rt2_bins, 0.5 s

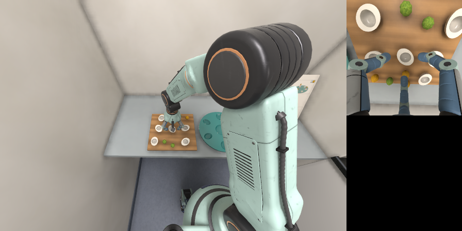R 403 215 33, 1 0 -100, 46 89 0, 64, tips 0 -40 146, 35 20 147, -35 20 147. Base. Head 0 54. Camera 42 210 642, 58 0 -81, 0 -100 0

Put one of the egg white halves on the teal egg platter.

0 128 135 127 128 128 130 140 128 128 128 128 128 128 128 128 128 128 128 128 128 128
